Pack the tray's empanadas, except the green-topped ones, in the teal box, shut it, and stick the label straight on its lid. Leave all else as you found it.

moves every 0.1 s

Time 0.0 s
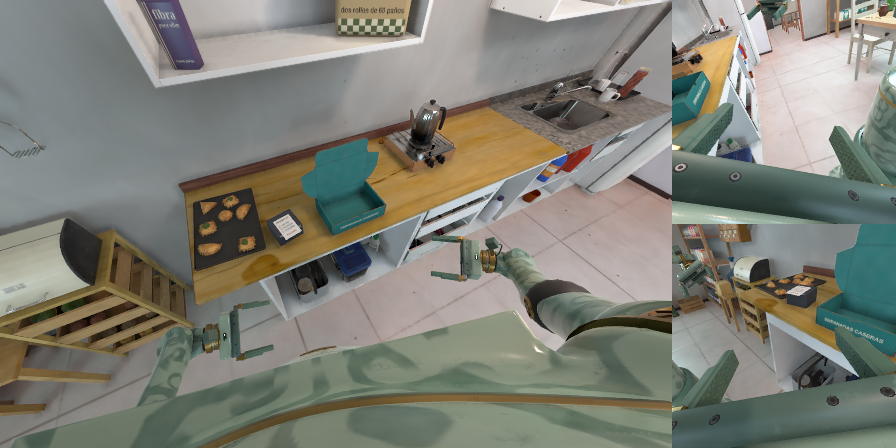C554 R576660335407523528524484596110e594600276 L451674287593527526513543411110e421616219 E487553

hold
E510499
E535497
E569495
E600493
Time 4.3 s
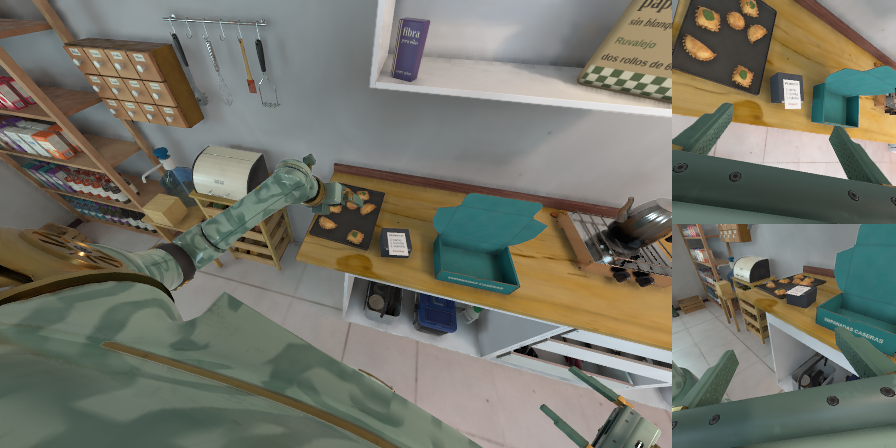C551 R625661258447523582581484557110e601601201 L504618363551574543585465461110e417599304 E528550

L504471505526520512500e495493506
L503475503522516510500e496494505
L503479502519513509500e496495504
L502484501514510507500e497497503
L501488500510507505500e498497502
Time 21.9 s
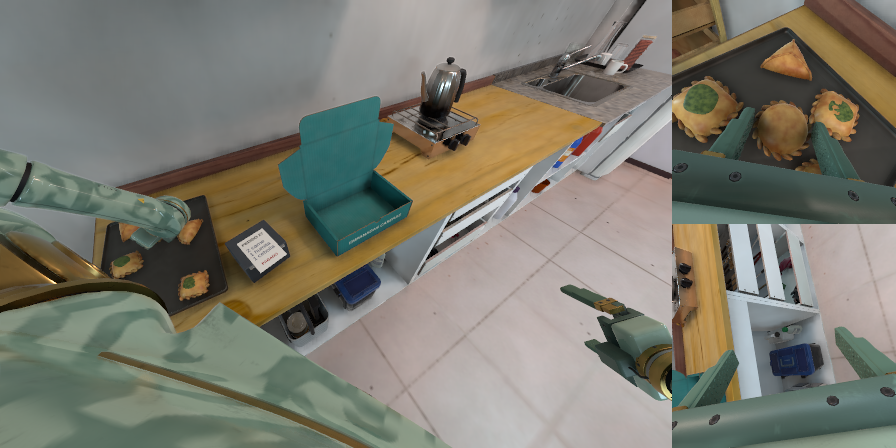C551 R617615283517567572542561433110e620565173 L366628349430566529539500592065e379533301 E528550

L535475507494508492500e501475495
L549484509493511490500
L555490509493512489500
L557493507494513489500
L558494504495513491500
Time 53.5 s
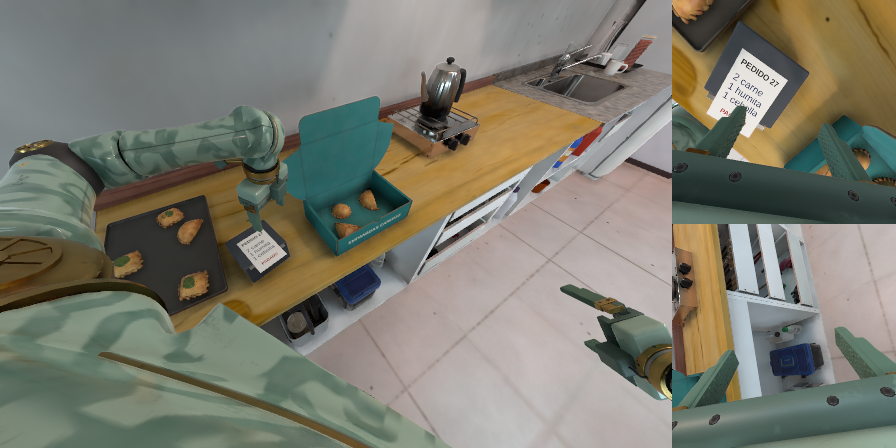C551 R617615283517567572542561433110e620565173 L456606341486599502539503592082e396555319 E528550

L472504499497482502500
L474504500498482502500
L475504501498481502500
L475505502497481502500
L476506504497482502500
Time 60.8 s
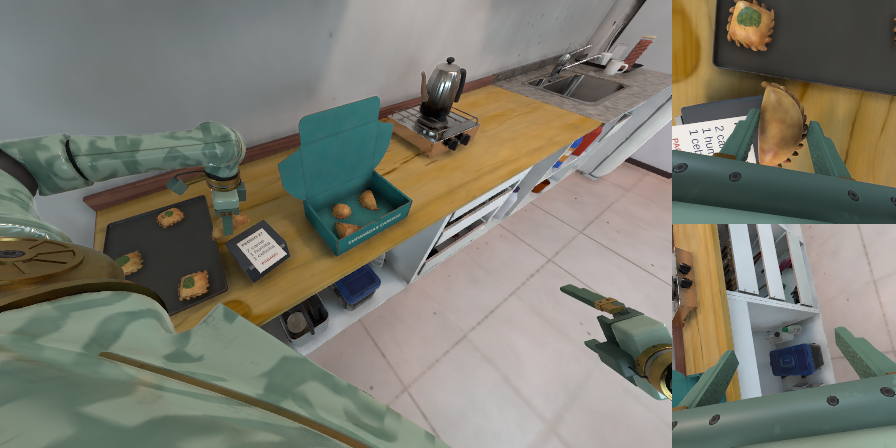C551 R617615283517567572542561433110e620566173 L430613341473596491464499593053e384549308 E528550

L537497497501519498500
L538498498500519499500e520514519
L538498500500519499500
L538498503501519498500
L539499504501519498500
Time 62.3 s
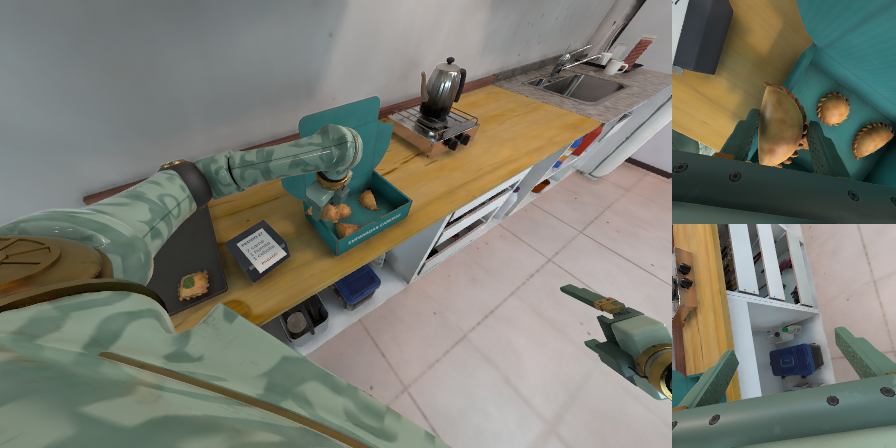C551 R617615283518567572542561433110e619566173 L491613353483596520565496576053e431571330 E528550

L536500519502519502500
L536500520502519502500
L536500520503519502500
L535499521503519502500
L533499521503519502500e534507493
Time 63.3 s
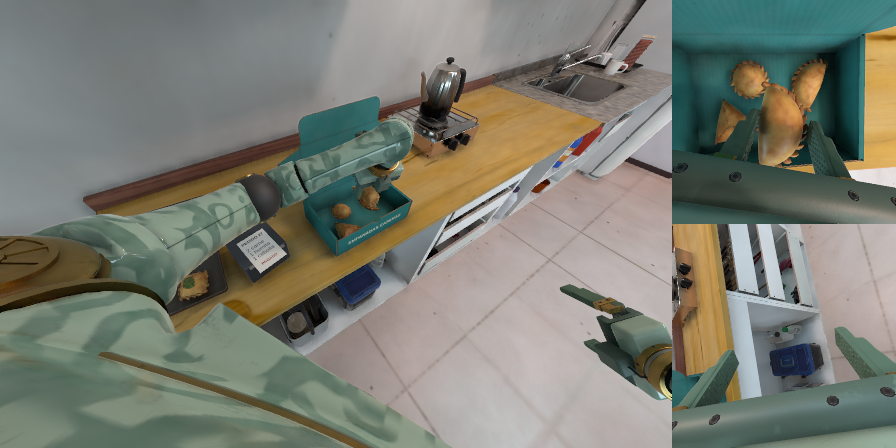C551 R617615283517567572542561433110e619566173 L521613370490594533595499530053e460577327 E528550

L499500500500500500500
hold
L500501500
L499511500
L498523500
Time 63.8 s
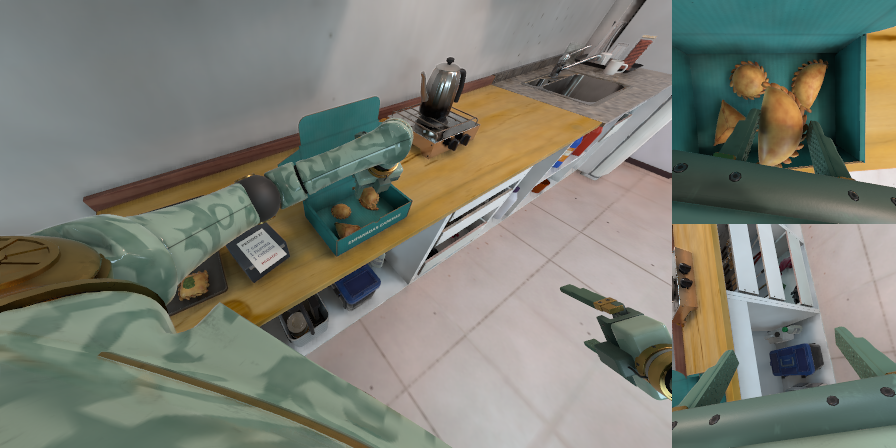C551 R617615283517567572542561433110e619566173 L521615370490594533595500530053e460577326 E528550

L498534501
L499539501
L500539500
L500534499
L499525499
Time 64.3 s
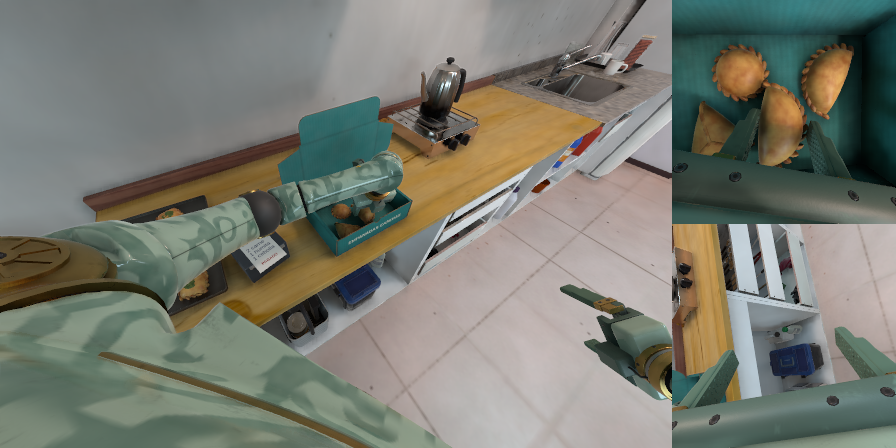C551 R617615283517567572542561433110e619566173 L520634370490594532595500531053e460584322 E528550

L499516500
L500508500
L500502499500500500512
hold
hold
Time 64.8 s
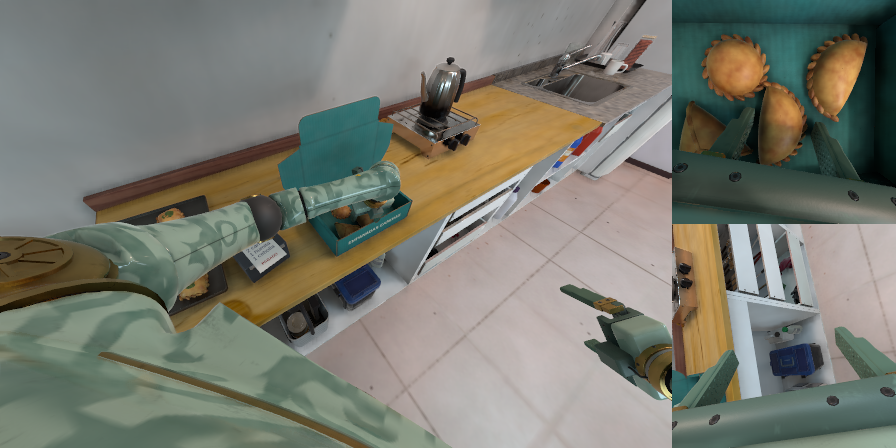C551 R617615283517567572542561433110e619566173 L520639370490594533595500531065e460585322 E528550

hold
hold
L500499500
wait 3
L500486500
L499472500
L499463500
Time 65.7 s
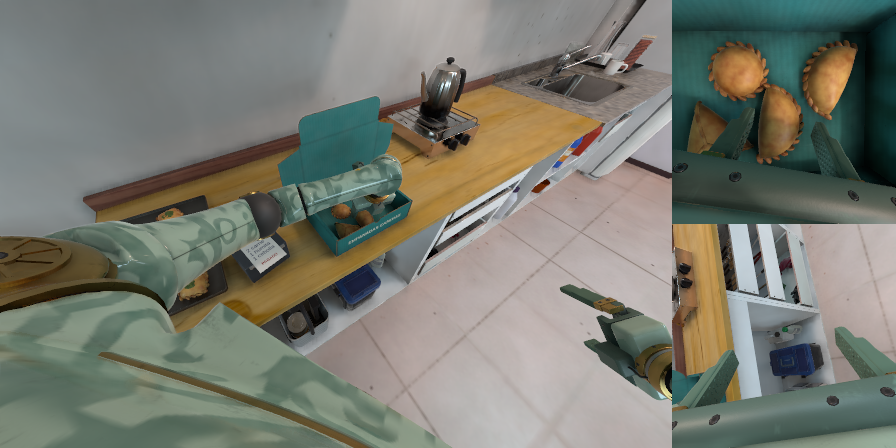C551 R617615283517567572542561433110e619566173 L520633370490594533595499530065e460583323 E528550

L499461500
L498458499
L496458497499499499500
L491457491496496496500
L484458484494494493500
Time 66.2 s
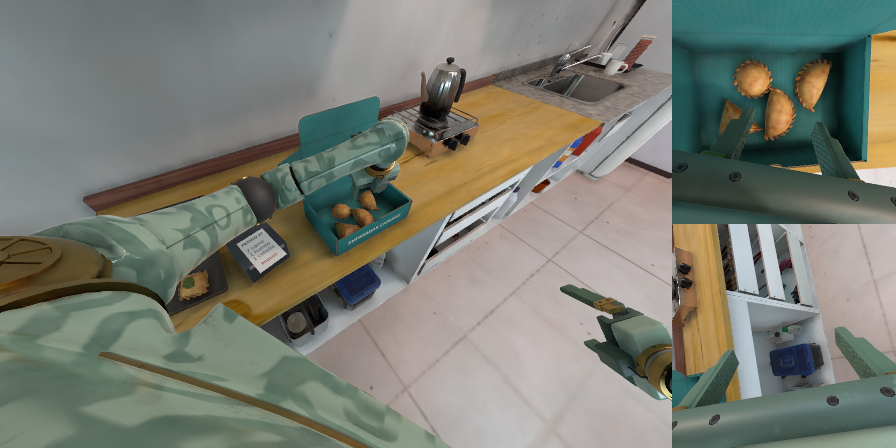C551 R617615283517567572542561433110e619566173 L519611368492595531595497532065e457577327 E528550

L479460479493493491500e468481513
L476463476492493490511e459472515
L476464474491492489500e456468513
L476464474490492488500
L476464475491492488500
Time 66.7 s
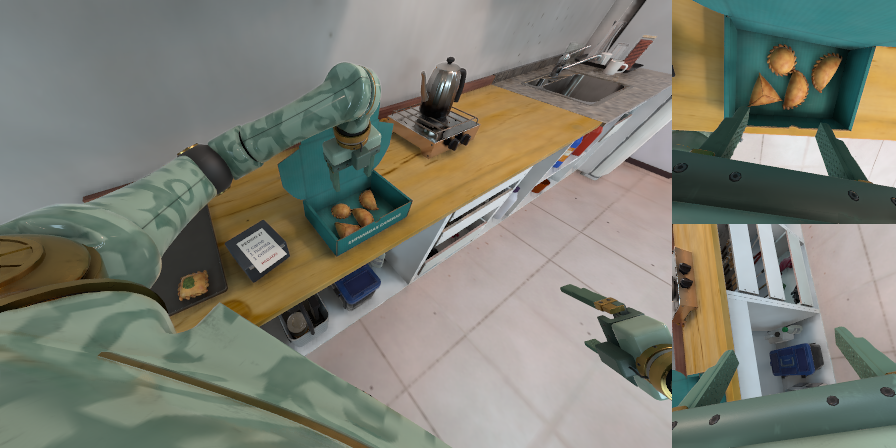C551 R617615283517567572542561433110e619565173 L507590356508598518587485546076e437564333 E528550

L477464476492492489500
L481469479494494491500
L485476484495495494500
L492487491497497497500
L497496496
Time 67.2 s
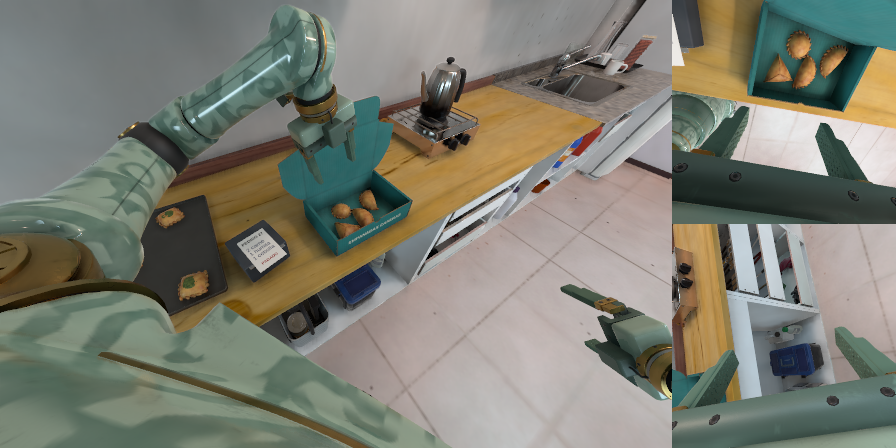C551 R617615283517567572542561433110e620565173 L498576347520597511579477556076e423555333 E528550

L500500499
hold
hold
hold
B500499502
B502495508
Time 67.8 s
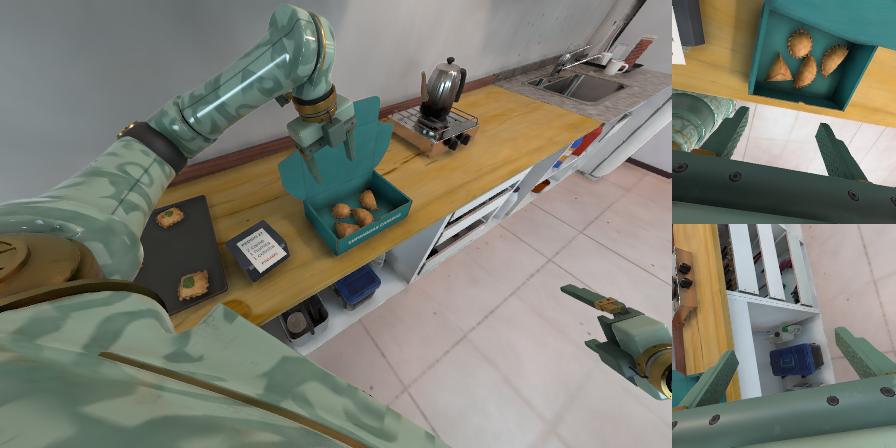C551 R617615283517567572542561433110e620565173 L498576347520597510579478557076e423555333 E528550

B505489518
B507483528
B510478536
B512473544
B515469553
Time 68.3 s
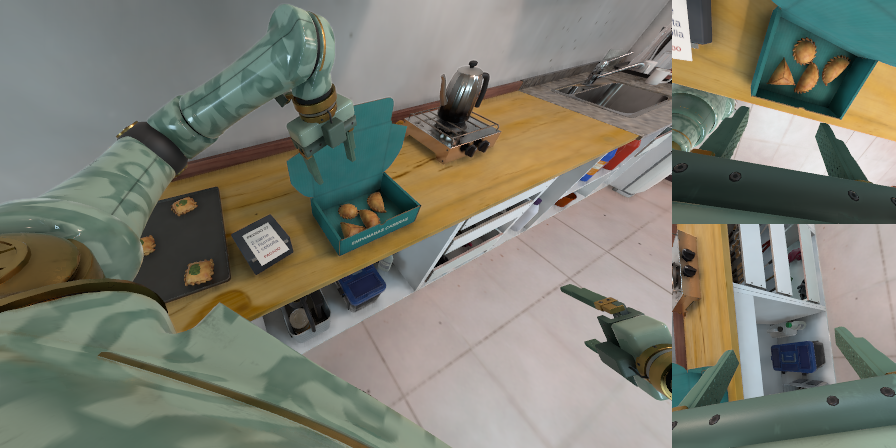C551 R617615283518567572542561433110e620565173 L498576347520597510579478557076e423555333 E528550

B517465561
B519461567
B520457572
B522455576
B523454578
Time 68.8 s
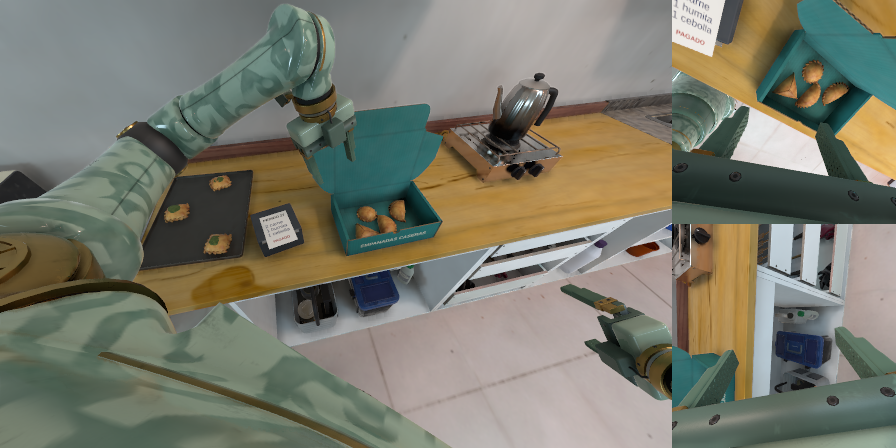C551 R617615283517567572542561433110e620565174 L498576347520597510579477557076e423555333 E528550

B524452581
B524451583
B524452582
B523453580
B523454578
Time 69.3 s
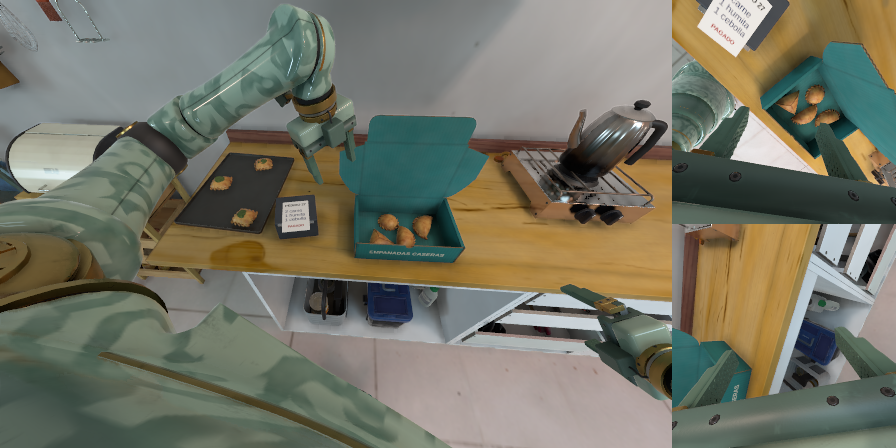C551 R617615283517567572542561433110e619565174 L498576347520597510579478557076e423555333 E528550

B522456576
B520458571
B518461566
B517465559
B515470551
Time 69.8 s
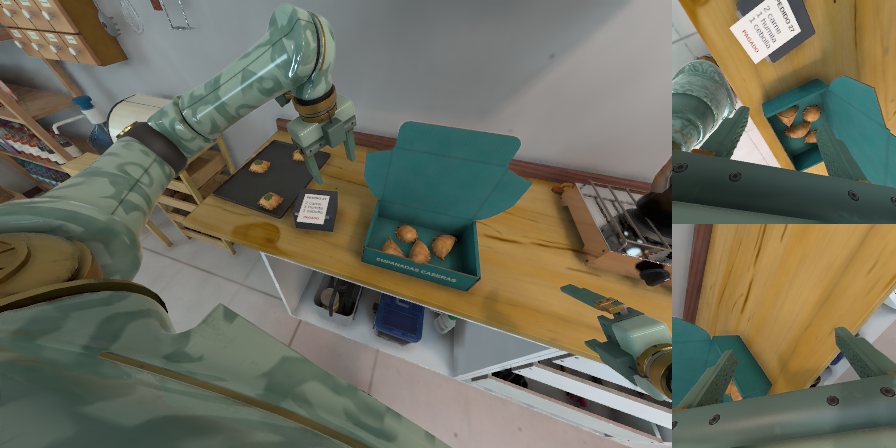C551 R617615283517567572542561433110e619565174 L498576347520597510579478557076e423555333 E528550

B512474544
B509479535
B507484526
B504490517
hold
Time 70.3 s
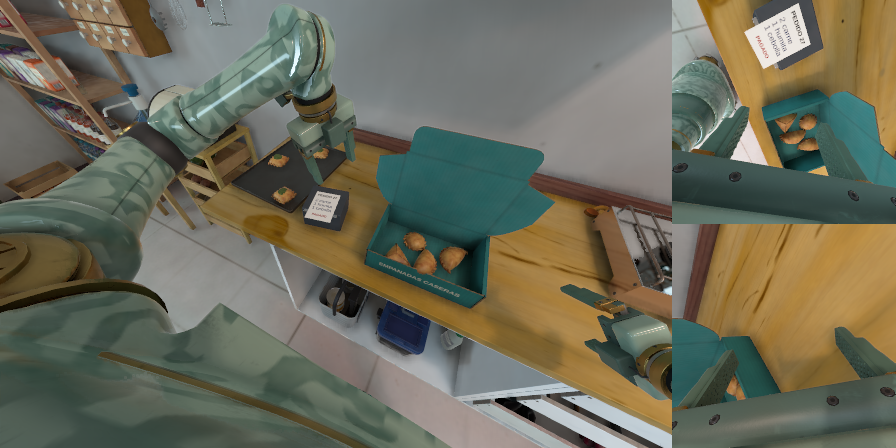C551 R617615283517567572542561433110e620565174 L498576347520597510579478557076e423555333 E528550

hold
hold
hold
hold
hold
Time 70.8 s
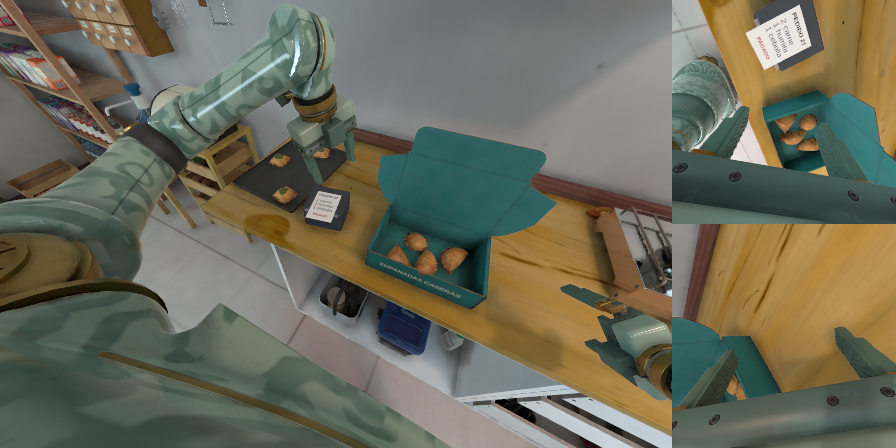C551 R617615283517567572542561433110e619565173 L498576347520597510579478557076e423555333 E528550

hold
R500492505498502504460 L508497507497496499460
R500485511495505509460 L519494516493492498500
R501477518493506512460 L529491525490489497500
R501472523492507513460 L534491530489488496500
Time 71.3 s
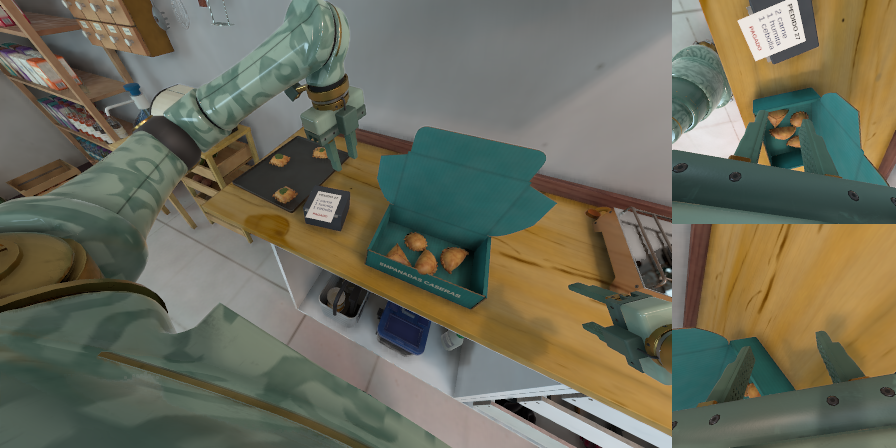C551 R617609287514573567531561427070e621567179 L505574353522598503573482566036e431553335 E528550

R500468525491508513466 L536492532489487495500
R499467525491508513500 L536494532489487495500
R498466526491509513500 L536498531488487495500e546496500
R499467527491509513500 L534503528489487495500
R499468528491509513500 L527509521490489496500
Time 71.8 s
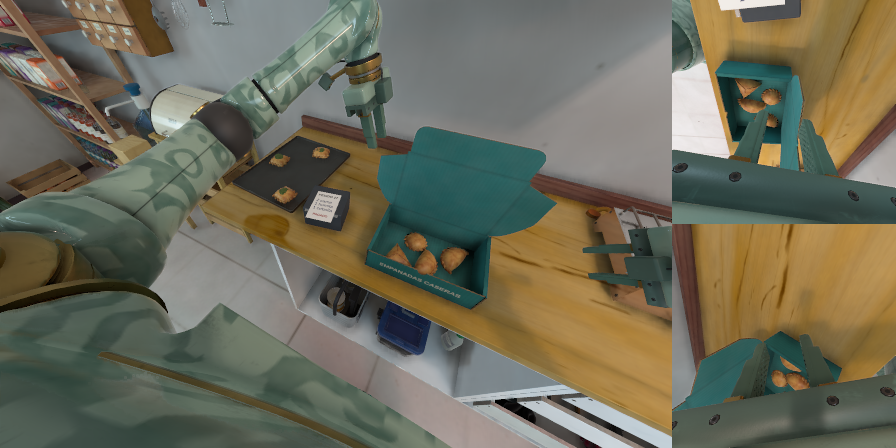C551 R617592301504585553504552415036e623568204 L524572369530595488554494584036e455549336 E528550

R499469528491509512500 L519512514493491497500
R498471527491509512500 L510508507496495498500
R497473527491509512500 L503503502
R496476527491509512500
R495479527490509512500
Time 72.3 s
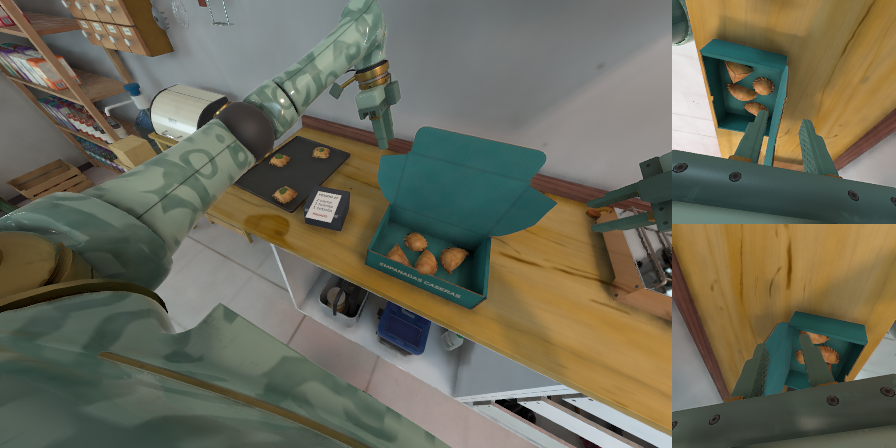C551 R617579315491592539481537409036e621557230 L530576373534593483547499588036e462549335 E528550

R494485525490509512500
R492490523490509511500
R490495521490509511500 L500499499
R488499519490508511500
R489503514492507510500
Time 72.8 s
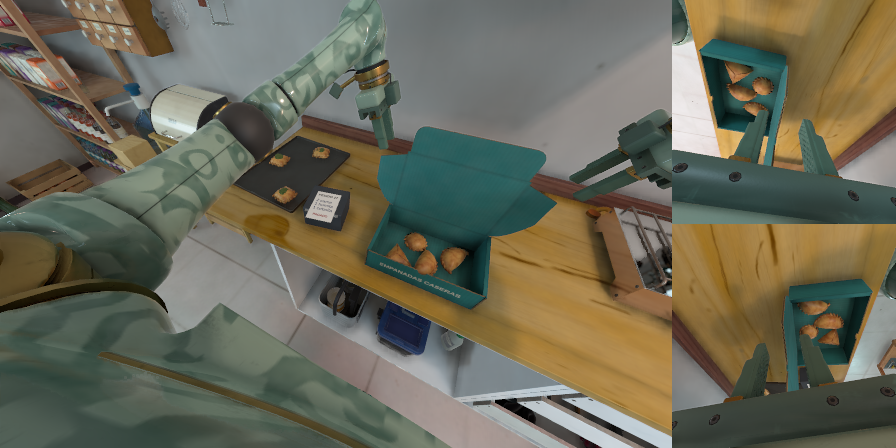C551 R612573329473594523460510409036e611545250 L530576373534593483547499588036e462549335 E528550

R491504509494505508500
R495503504496503504500
hold
hold
hold
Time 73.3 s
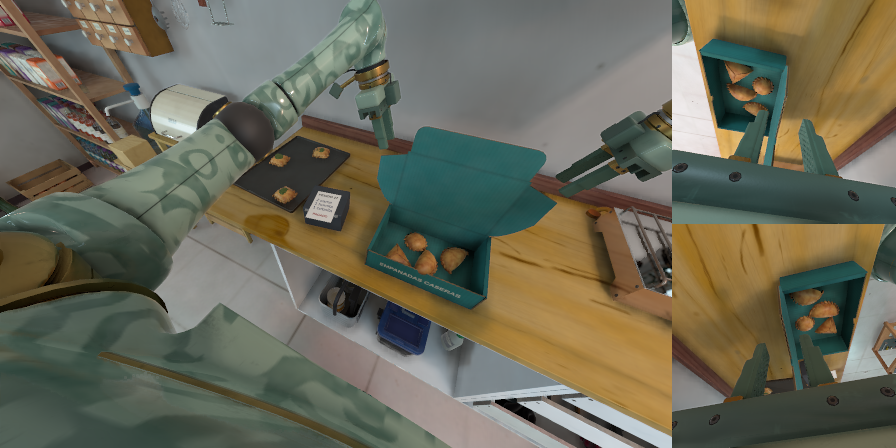C551 R610575331467593518455501411036e606543255 L530576373534593483547499588036e462549335 E528550

hold
R496511500500502500500 L505510496500499500500
R491522501500503500500 L509521493
R489528502500502500500 L512527492500499500500
R489528503 L511527494
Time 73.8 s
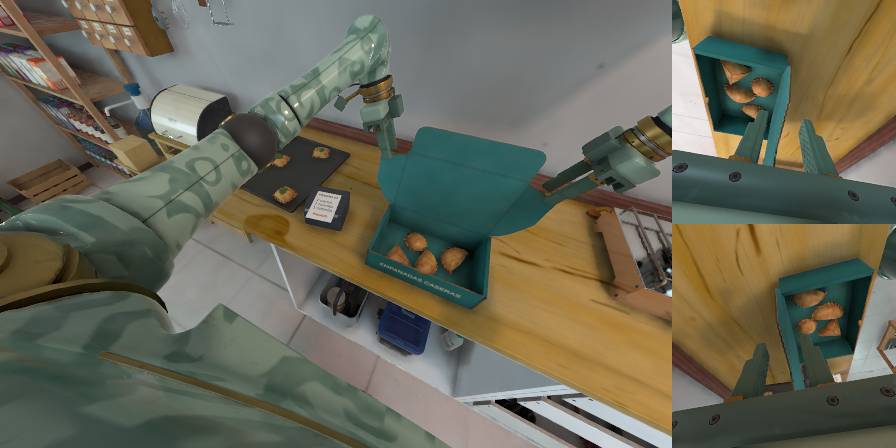C551 R607582332468593519452501412036e607549254 L533583371534593484546499589036e463553334 E528550

R490526504500501501500 L509525495
R492521504 L507521496
R495511502500500500500 L504512497
hold
R500499499 L500499499
